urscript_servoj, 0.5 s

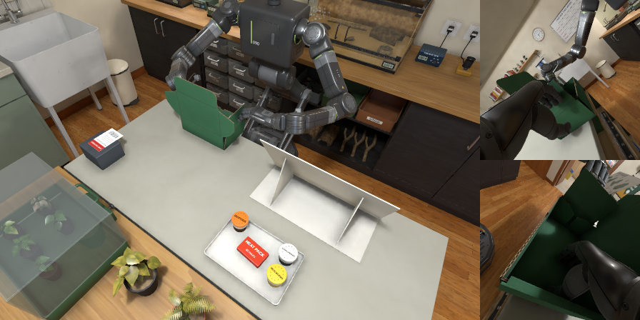R joints 57 25 -50 83 78 -77 -44, 508 -56 817, 1 0 -100, 8 100 0, 61, tips 16 9 125, 21 84 126, 4 86 125, -12 86 122, -28 88 109. L joints 36 45 -24 93 119 -73 -76, 456 168 900, 12 -58 -80, 6 81 -58, 46, tips 15 -16 124, 21 -77 125, 3 -77 126, -13 -78 122, -28 -80 109. Torso joints 249. Base. Camera 1211 633 1660, -55 -37 -75, -57 82 1
servoj([0.9908, 0.4311, -0.8713, 1.4481, 1.3635, -1.3382, -0.7758]) # right
rq_move(93) # right
set_thumb([0.016, 0.009, 0.125]) # right
set_index([0.021, 0.084, 0.126]) # right
set_middle([0.004, 0.086, 0.125]) # right
set_ring([-0.012, 0.086, 0.122]) # right
set_little([-0.028, 0.088, 0.109]) # right
servoj([0.6257, 0.7910, -0.4261, 1.6205, 2.0801, -1.2773, -1.3257]) # left
rq_move(133) # left
set_thumb([0.015, -0.016, 0.124]) # left
set_index([0.021, -0.077, 0.125]) # left
set_middle([0.003, -0.077, 0.126]) # left
set_ring([-0.013, -0.078, 0.122]) # left
set_little([-0.028, -0.080, 0.109]) # left
set_torso([0.249])
set_base([0.000, 0.000, 0.0000])

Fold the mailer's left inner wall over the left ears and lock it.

servoj([0.9818, 0.4269, -0.8825, 1.4346, 1.3549, -1.3358, -0.7822]) # right
rq_move(84) # right
set_thumb([0.016, 0.009, 0.124]) # right
set_index([0.021, 0.086, 0.125]) # right
set_middle([0.003, 0.091, 0.127]) # right
set_little([-0.028, 0.087, 0.109]) # right
servoj([0.7110, 0.7486, -0.4845, 1.5767, 2.0513, -1.3024, -1.2250]) # left
rq_move(130) # left
set_middle([0.004, -0.078, 0.126]) # left
set_ring([-0.012, -0.078, 0.122]) # left
set_base([0.000, 0.000, 0.0002])
